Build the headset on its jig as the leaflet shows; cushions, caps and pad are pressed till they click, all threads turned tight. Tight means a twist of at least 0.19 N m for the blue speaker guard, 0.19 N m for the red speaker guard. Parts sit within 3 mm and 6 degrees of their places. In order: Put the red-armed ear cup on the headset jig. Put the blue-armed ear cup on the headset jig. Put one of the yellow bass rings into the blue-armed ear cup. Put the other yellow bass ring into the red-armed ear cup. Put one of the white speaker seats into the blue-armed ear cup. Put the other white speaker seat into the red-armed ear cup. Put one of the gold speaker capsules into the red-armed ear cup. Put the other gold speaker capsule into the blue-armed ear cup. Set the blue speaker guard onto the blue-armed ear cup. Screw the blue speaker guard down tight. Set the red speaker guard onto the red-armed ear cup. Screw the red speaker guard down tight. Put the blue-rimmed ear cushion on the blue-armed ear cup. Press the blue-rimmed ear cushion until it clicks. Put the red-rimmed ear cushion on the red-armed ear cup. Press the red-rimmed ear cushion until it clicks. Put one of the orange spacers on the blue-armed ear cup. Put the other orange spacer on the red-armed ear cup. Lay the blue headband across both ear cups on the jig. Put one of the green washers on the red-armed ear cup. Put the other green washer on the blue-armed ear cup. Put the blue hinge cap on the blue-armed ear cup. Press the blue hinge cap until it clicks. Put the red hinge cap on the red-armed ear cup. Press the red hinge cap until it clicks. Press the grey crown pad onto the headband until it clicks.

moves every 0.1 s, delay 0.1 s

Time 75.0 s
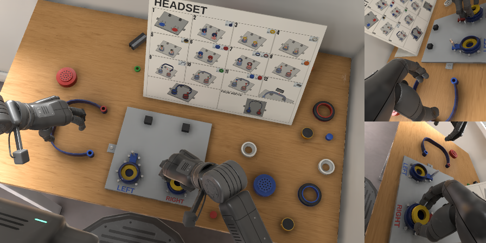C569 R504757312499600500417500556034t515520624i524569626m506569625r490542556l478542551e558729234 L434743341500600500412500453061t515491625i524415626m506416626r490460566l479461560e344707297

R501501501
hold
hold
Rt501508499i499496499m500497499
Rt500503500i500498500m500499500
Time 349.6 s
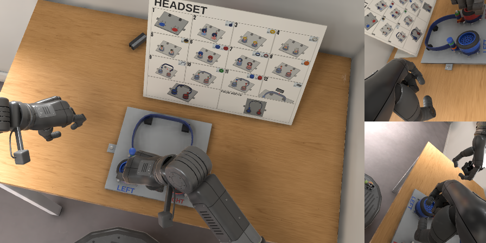C569 R484743305500600500404500529016t517525606i517569608m506543574r490540566l479539559e552725245 L435743341501600500411500454014t518473606i517433608m506457574r490460566l478461559e341667315

R502500493
hold
hold
hold
hold
hold
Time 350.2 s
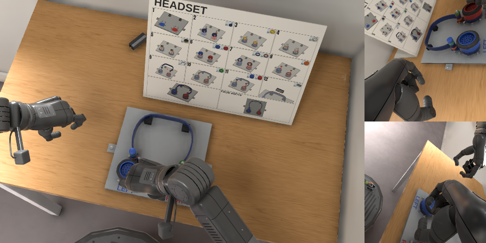C569 R484744303500600500405500532016t517525606i517569608m506543574r490540566l479539559e552725243 L435743341500600500411500454014t518473606i517433608m506457574r490460566l478461559e341667315

B502499494
B506496481
B510493464
B514490450
B517487440
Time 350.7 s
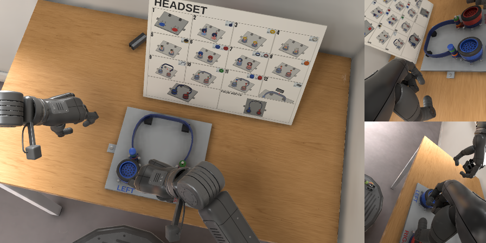C569 R494743302501600500409501541016t517525606i517569608m506543574r490540566l479539559e555725236 L448743344501600500407501463014t518473606i517433608m506457574r490460566l478461559e353667328

B518486434
B519485430
B518486432
R500499499 B517487437
B515489447
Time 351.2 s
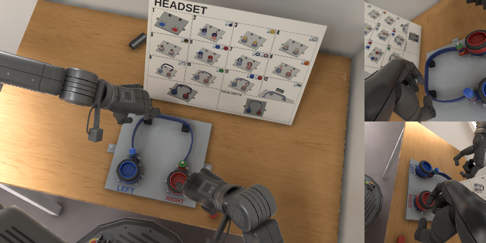C569 R519744296500600500422500562016t517525606i517569608m506543574r490540566l479539559e562725216 L486743348500600500401500487014t518473606i517433608m506457574r490460566l478461559e389667356

B512492460
B507495475
B502498490
hold
hold
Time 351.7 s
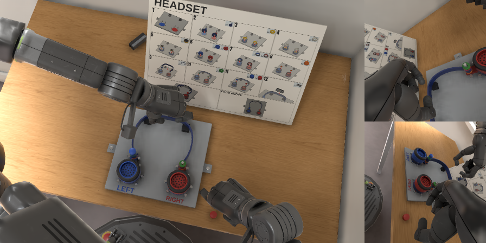C569 R527744292500600500427500569016t517525606i517569608m506543574r490540566l479539559e563725209 L498743347500600500400500495014t518473606i517433608m506457574r490460566l478461559e402667363

hold
hold
hold
hold
hold
